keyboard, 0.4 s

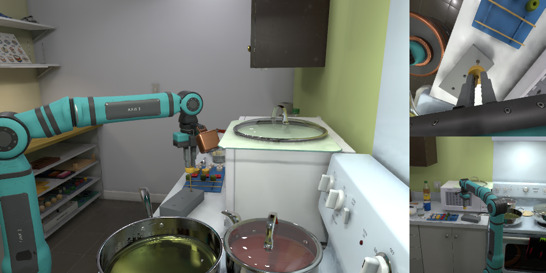R -59 346 1027, 0 100 0, 87 0 49, 12. Base. Camera 491, 0 23 97, 100 2 0

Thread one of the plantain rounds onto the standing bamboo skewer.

> d1 f35 s1 x1
